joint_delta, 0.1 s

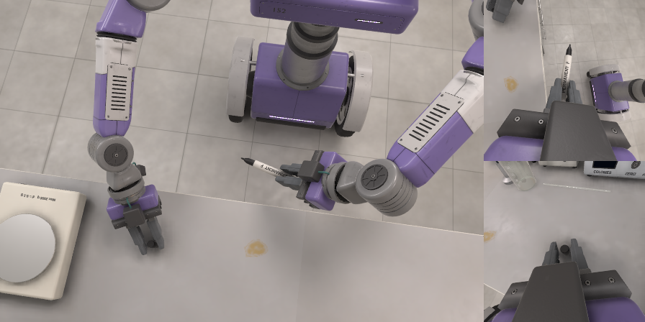R joints 37 72 33 51 -5 26 -67, 719 -320 28, 69 34 -64, 44 -90 0, 26. L joints 5 68 32 60 -11 63 -89, 554 -62 110, -18 -61 -77, -96 28 0, 15. Torso joints 205. Camera 732 -129 850, -26 -3 -97, -14 99 0

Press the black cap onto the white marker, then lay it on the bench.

R500500500499500501500474 L500500500500500500500485
